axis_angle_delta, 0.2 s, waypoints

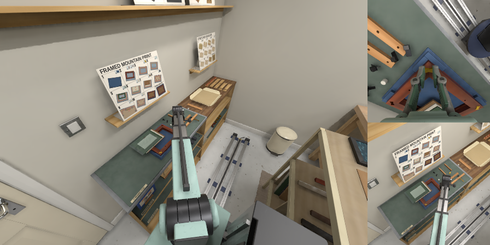R 454 -501 50, 0 0 -100, -71 71 0, 17. Base. Head -56 42. Camera 1 100 841, 41 -62 -67, -83 -55 0

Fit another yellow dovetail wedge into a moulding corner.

gripper: 3.0
base: 0.0 0.0 0.0
